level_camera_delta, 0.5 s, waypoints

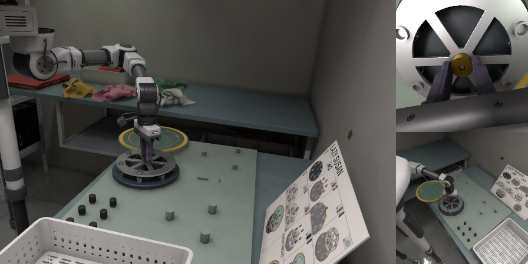R -146 498 1025, 0 100 -1, -58 0 81, 29. Base. Camera 579, 2 36 93, 100 -7 0

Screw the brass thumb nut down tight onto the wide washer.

R502500501500543499471 B500500500
